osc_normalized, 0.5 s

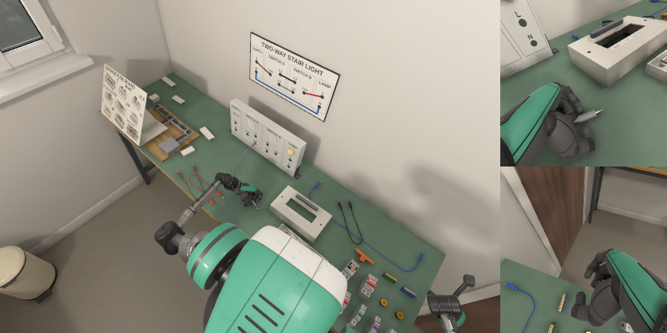R 458 -396 175, 47 24 -85, 1 -96 -26, 14, tips 18 26 107, 17 67 108, 6 43 74, -10 40 66, -22 39 60. L 382 366 -1, -14 -42 -90, -95 31 1, 14, tips 17 -27 107, 17 -67 108, 6 -44 74, -10 -40 66, -21 -39 59. Base. Camera -102 -24 1146, 45 39 -80, 68 -74 2

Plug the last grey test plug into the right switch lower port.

[0.000, 0.000, 0.000, 0.000, 0.000, 0.000, 0.70, 0.000, 0.000, 0.000, 0.000, 0.000, 0.000, 0.000, 0.000, 0.000, 0.000, 0.000, 0.000, 0.000, 0.000, 0.000, 0.001, -0.001, -0.041, 0.000, 0.000, 0.000, 0.71, 0.000, 0.000, 0.000, 0.000, 0.000, 0.000, 0.000, 0.000, 0.000, 0.000, 0.000, 0.000, 0.000, 0.000, 0.000, 0.000, 0.000, 0.000]
